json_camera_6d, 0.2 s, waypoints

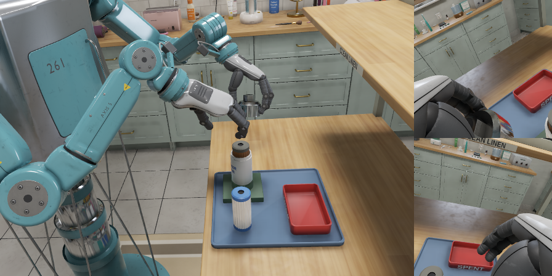R 35 -23 703, 26 55 79, 90 15 -40, 53, tips 15 13 124, 21 81 125, 4 82 125. L 108 -76 863, 1 97 23, -98 -4 18, 50, tips 15 -14 124, 21 -78 125, 3 -79 125. Base. Camera 1378, -9 -85 -51
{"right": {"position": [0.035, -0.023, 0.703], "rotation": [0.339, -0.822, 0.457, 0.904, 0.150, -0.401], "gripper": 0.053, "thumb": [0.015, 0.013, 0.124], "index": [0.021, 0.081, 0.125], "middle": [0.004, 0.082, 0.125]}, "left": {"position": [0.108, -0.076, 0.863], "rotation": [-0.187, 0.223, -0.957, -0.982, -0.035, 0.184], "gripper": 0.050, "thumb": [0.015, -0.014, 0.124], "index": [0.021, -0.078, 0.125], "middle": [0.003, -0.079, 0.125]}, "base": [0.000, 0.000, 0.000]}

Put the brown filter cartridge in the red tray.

{"right": {"position": [0.059, -0.021, 0.745], "rotation": [0.383, -0.820, 0.426, 0.876, 0.177, -0.448], "gripper": 0.056, "thumb": [0.015, 0.012, 0.124], "index": [0.021, 0.083, 0.125], "middle": [0.004, 0.083, 0.125]}, "left": {"position": [0.115, -0.090, 0.884], "rotation": [-0.297, 0.135, -0.945, -0.954, -0.076, 0.289], "gripper": 0.035, "thumb": [0.017, -0.044, 0.118], "index": [0.020, -0.059, 0.122], "middle": [0.004, -0.066, 0.122]}, "base": [0.000, 0.000, 0.000]}
